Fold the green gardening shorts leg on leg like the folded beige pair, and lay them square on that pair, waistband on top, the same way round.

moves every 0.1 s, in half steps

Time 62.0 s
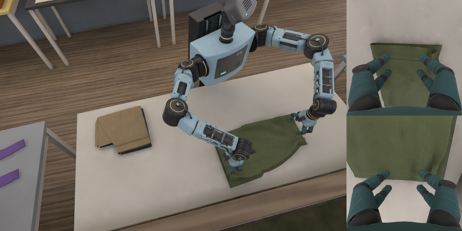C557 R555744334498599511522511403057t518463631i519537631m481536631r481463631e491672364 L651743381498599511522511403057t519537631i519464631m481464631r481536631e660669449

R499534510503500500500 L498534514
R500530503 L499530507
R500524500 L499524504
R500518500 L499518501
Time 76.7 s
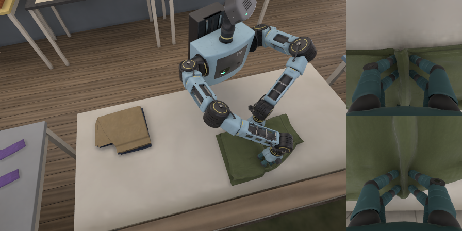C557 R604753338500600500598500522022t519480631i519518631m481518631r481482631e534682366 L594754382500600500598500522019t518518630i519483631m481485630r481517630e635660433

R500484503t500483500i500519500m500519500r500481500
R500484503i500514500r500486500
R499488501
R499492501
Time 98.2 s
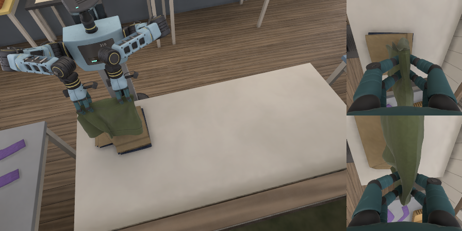C557 R389686380507597475527474407003t518491628i519510630m481512631r481492630e314644421 L432686392507597475527474407003t520510628i519491628m481492628r481511629e473645467

hold
hold
hold
hold
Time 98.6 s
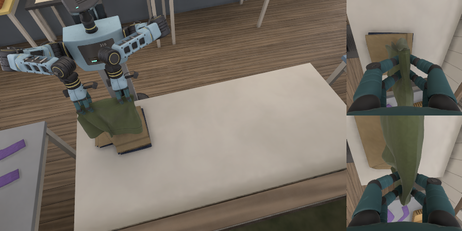C557 R389686380507597475527474407003t518491628i519510630m481512631r481492630e314644421 L432686392507597475527474407003t520510628i519491628m481492628r481511629e473645467

hold
hold
hold
hold
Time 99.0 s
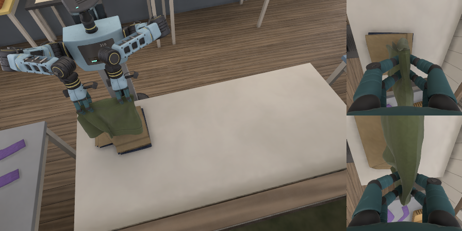C557 R389686380507597475527474407003t518491628i519510630m481512631r481492630e314644421 L432686392507597475527474407003t520510628i519491628m481492628r481511629e473645467

hold
hold
hold
hold
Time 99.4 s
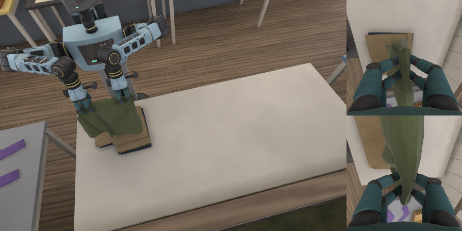C557 R389686380507597475527474407003t518491628i519510630m481512631r481492630e314644421 L432686392507597475527474407003t520510628i519491628m481492628r481511629e473645467

hold
hold
hold
hold
R501498493497500500500 L503498494499500499500
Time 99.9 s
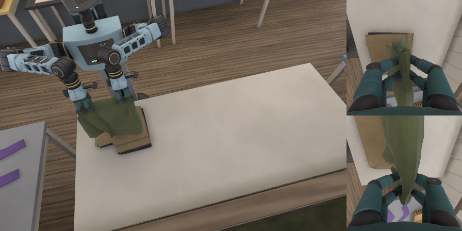C557 R389686380507597475527474407003t518491628i519510630m481512631r481492630e314644421 L432686392507597475527474407003t520510628i519491628m481492628r481511629e473645467

R505498483496498499500 L506498484497498497500
R510500474494498497500 L510500477494498497500
R511500470493500499500 L511502473493500496500
R513502468493500499500 L513502468491500495500
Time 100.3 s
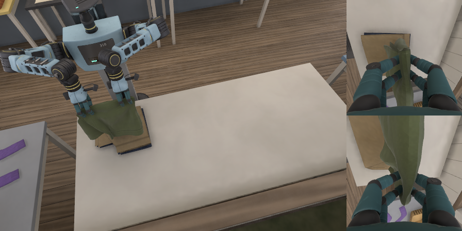C557 R391687375508596472528471408003t518491628i519510630m481512631r481492630e316645420 L434687388509596473528471408003t520510628i519491628m481492628r481511629e472646466

R514502467491500498500 L514502467491500495500
R514504464490500496500 L514504464491500495500
R514506461489500498500 L515506462491500495500
R516510458489500498500 L516510458490500493500
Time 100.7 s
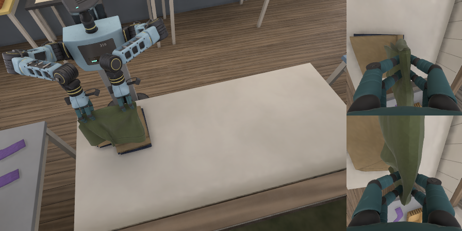C557 R394688368509594467527466410003t518491628i519510630m481512631r481492630e320646419 L436688381511594468527466410003t520510628i519491628m481492628r481511629e471647463

R518514457489502498500 L518514457490500493500
R518518457489502498500e527510494 L518520457488500495500i500532477r500465475
R516522458489500498500 L516522458488500495500
R512526463487500496500 L514528464488500495500
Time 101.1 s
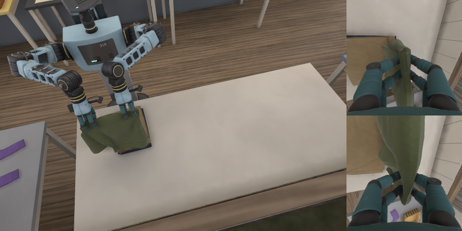C557 R397691360509592462526461412003t518491628i519510630m481512631r481492630e324648417 L440691373514592463526460412003t520510628i519491628m481492628r481511629e469649460

R511532467487500496500 L511532467488500495500
R509536473489500498500 L509536473488500495500
R506538478489500498500 L506538478488500495500
R502540489490500496500 L504540487490500496500
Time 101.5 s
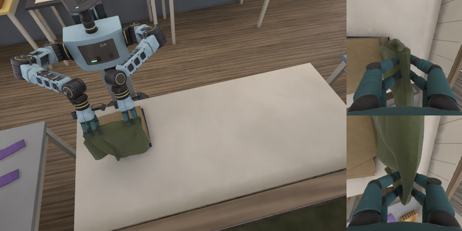C557 R399697354511589455526454415003t518492628i519510630m481512631r481492630e326651416 L442698367517589457525454415003t520511628i519492628m481492628r481511629e469652458

R500540497490502496500 L501540496490500496500
R497538503491500498500 L499540504493500496500
R498538509491500498500e493506496 L498538509493500496500
R496534510494500497500e493502499 L498532511493500496500
